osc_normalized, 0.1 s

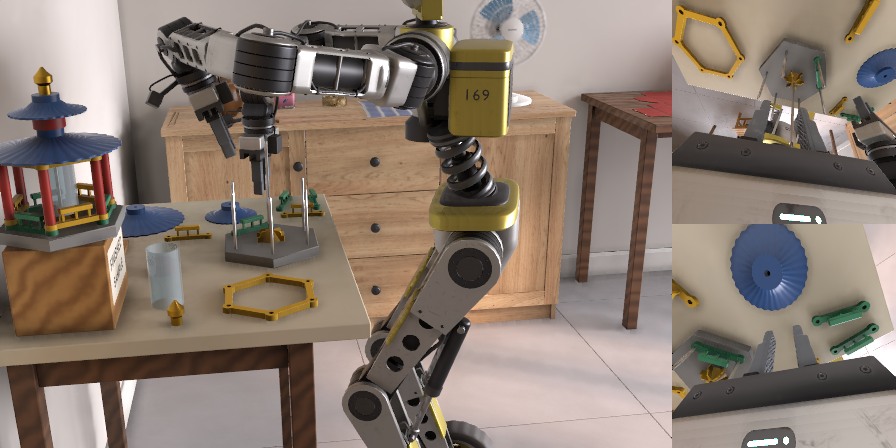R 386 17 871, 0 0 -100, -6 -100 0, 26. L 365 248 1013, -32 -12 -94, 36 -93 0, 37. Base. Camera -168 1593 1358, 23 -92 -33, -97 -23 -2

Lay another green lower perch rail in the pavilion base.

[-0.041, -0.103, 0.007, -0.001, 0.001, -0.244, 0.53, 0.000, 0.000, 0.000, 0.000, 0.000, 0.000, 0.32, 0.000, 0.000, 0.000]
